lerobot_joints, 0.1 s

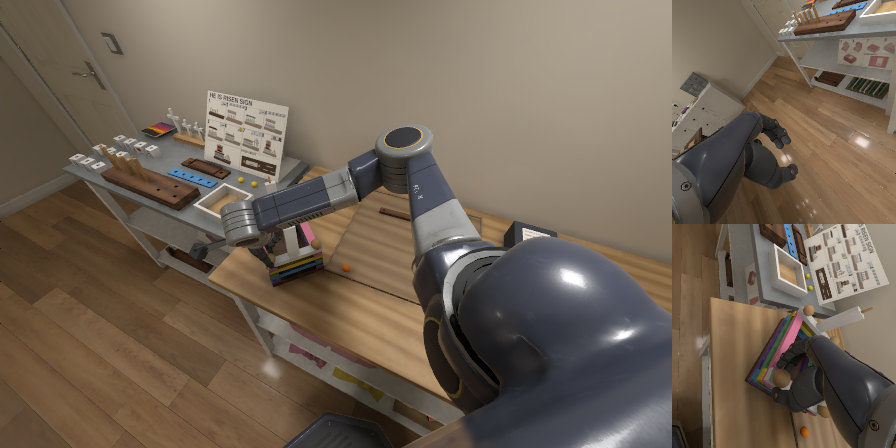R joints 25 91 -106 92 59 -78 83, 520 -119 119, -16 -13 -98, 97 -21 -13, 30, tips 14 25 124, 24 69 126, 7 70 126, -10 41 56, -22 42 51. L joints 87 55 -49 118 57 -102 12, 386 411 250, 0 0 -100, -99 -17 0, 32, tips 15 -23 124, 23 -70 125, 7 -70 125, -10 -40 66, -22 -39 59. Torso joints 612. Base. Head -34 46. Camera 100 -44 654, 57 -39 -72, -56 -83 0
{"right_j1.pos": 25.5, "right_j2.pos": 90.6, "right_j3.pos": -105.6, "right_j4.pos": 92.3, "right_j5.pos": 58.8, "right_j6.pos": -78.4, "right_j7.pos": 82.6, "right_grip.pos": 31, "right_thumb_x.pos": 13.9, "right_thumb_y.pos": 25.3, "right_thumb_z.pos": 124.4, "right_index_x.pos": 24.0, "right_index_y.pos": 69.4, "right_index_z.pos": 125.8, "right_middle_x.pos": 6.6, "right_middle_y.pos": 70.4, "right_middle_z.pos": 126.4, "right_ring_x.pos": -10.1, "right_ring_y.pos": 41.5, "right_ring_z.pos": 56.0, "right_little_x.pos": -21.9, "right_little_y.pos": 42.0, "right_little_z.pos": 50.8, "left_j1.pos": 87.2, "left_j2.pos": 55.2, "left_j3.pos": -49.2, "left_j4.pos": 118.0, "left_j5.pos": 57.3, "left_j6.pos": -101.8, "left_j7.pos": 11.9, "left_grip.pos": 33, "left_thumb_x.pos": 15.1, "left_thumb_y.pos": -23.5, "left_thumb_z.pos": 124.5, "left_index_x.pos": 23.3, "left_index_y.pos": -69.8, "left_index_z.pos": 125.0, "left_middle_x.pos": 6.5, "left_middle_y.pos": -70.4, "left_middle_z.pos": 125.1, "left_ring_x.pos": -9.8, "left_ring_y.pos": -40.1, "left_ring_z.pos": 65.8, "left_little_x.pos": -21.7, "left_little_y.pos": -39.1, "left_little_z.pos": 59.2, "t1.pos": 612.3, "forward.pos": 0.0, "left.pos": 0.0, "turn_left.pos": 0.0, "pan.pos": -34.4, "tilt.pos": 46.1}

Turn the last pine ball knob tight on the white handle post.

{"right_j1.pos": 34.0, "right_j2.pos": 92.8, "right_j3.pos": -106.3, "right_j4.pos": 96.8, "right_j5.pos": 61.5, "right_j6.pos": -61.1, "right_j7.pos": 56.8, "right_grip.pos": 31, "right_thumb_x.pos": 14.0, "right_thumb_y.pos": 24.9, "right_thumb_z.pos": 124.5, "right_index_x.pos": 24.0, "right_index_y.pos": 69.6, "right_index_z.pos": 125.8, "right_middle_x.pos": 6.6, "right_middle_y.pos": 69.4, "right_middle_z.pos": 125.4, "right_ring_x.pos": -10.1, "right_ring_y.pos": 40.5, "right_ring_z.pos": 62.0, "right_little_x.pos": -21.9, "right_little_y.pos": 41.0, "right_little_z.pos": 53.8, "left_j1.pos": 86.7, "left_j2.pos": 56.3, "left_j3.pos": -48.4, "left_j4.pos": 117.6, "left_j5.pos": 58.1, "left_j6.pos": -102.3, "left_j7.pos": 12.4, "left_grip.pos": 34, "left_thumb_x.pos": 15.2, "left_thumb_y.pos": -23.2, "left_thumb_z.pos": 124.3, "left_index_x.pos": 23.3, "left_index_y.pos": -69.9, "left_index_z.pos": 125.0, "left_middle_x.pos": 6.5, "left_middle_y.pos": -70.7, "left_middle_z.pos": 125.2, "left_ring_x.pos": -9.9, "left_ring_y.pos": -40.1, "left_ring_z.pos": 65.8, "left_little_x.pos": -21.0, "left_little_y.pos": -38.9, "left_little_z.pos": 58.4, "t1.pos": 606.5, "forward.pos": -0.1, "left.pos": -0.1, "turn_left.pos": 0.0, "pan.pos": -34.3, "tilt.pos": 46.1}
